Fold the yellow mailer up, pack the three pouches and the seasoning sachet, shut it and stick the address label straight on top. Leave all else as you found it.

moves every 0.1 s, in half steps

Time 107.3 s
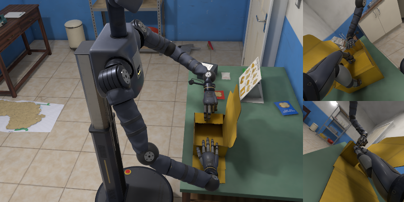C537 R556793508511578562504437578028t555604574i526641599m504653602r482645597l461626581e487731465 L563772571498595468509532594063t515492625i524414626m506414625r490460566l479461559e516713661

R490522498494502511500i501496504
R488522498l497491510
R488520498l497489511 Lm500501500
R490520498l497489512
Ri504496504l497488512 Lm500501500
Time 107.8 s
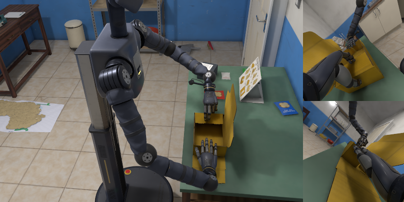C537 R554793508510578562505438578029t555604574i524642598m504653602r482645597l461625582e485732464 L563772571498595468508532594063t515492625i524414626m507414626r490460566l479461559e516713661

Rl496488512
Ri504496504
Ri504497504l496488511 Lm500502500
Ri504497504l496488511
Ri504496505l496488511
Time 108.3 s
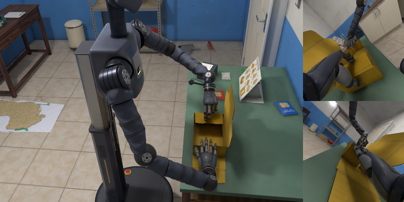C537 R553793508511578562504437578030t555604574i526644596m504653602r482645597l461623585e485732464 L563772571498595468508532594063t515492625i524414626m506414626r490460566l479461559e516713661

Rl496488510 L504504499t500497500i500502500m500504500
Rl495488510 L515506497498500502500t500495500i500504500m500505500
Rl495488510 L527510497496500501500i500507500m500505500
L525512499500500500500t500501500i500504500m500505500
L515512499508500500500i500505500m500505500
